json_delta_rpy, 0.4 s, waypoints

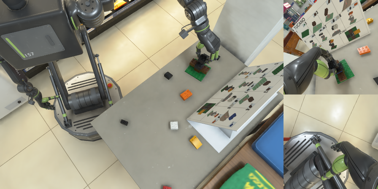R 8 -187 380, 2 78 -63, 27 -61 -74, 96, tips 15 -12 123, 21 106 124, 4 106 125, -13 107 122, -28 104 102. L 234 645 864, 2 -1 -100, -82 -57 -1, 26, tips 16 -26 124, 24 -67 125, 6 -67 125, -10 -43 56, -22 -42 51. Base. Camera 650 245 1624, -39 10 -92, 29 96 -2

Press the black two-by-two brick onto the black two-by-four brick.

{"right": {"position": {"x": 0.1, "y": 0.1, "z": 0.1}, "rotation": {"roll": 0.0, "pitch": 0.1, "yaw": 0.0}, "thumb": {"thumb_x": 0.0, "thumb_y": 0.1, "thumb_z": 0.0}, "index": {"index_x": 0.0, "index_y": -0.1, "index_z": 0.0}, "ring": {"ring_x": 0.0, "ring_y": -0.1, "ring_z": 0.0}}, "left": {"position": {"x": -0.6, "y": -3.1, "z": -8.0}, "rotation": {"roll": -0.1, "pitch": -0.1, "yaw": -1.5}, "grip": 0.12, "thumb": {"thumb_x": 1.5, "thumb_y": -21.1, "thumb_z": -6.5}, "index": {"index_x": -1.1, "index_y": 9.5, "index_z": -2.7}, "middle": {"middle_x": -0.9, "middle_y": 10.3, "middle_z": -3.5}, "ring": {"ring_x": -0.1, "ring_y": -0.2, "ring_z": -0.1}, "little": {"little_x": 0.4, "little_y": 0.0, "little_z": -0.1}}, "base": {"forward": -0.1, "left": -0.1, "turn_left": 0.0}}
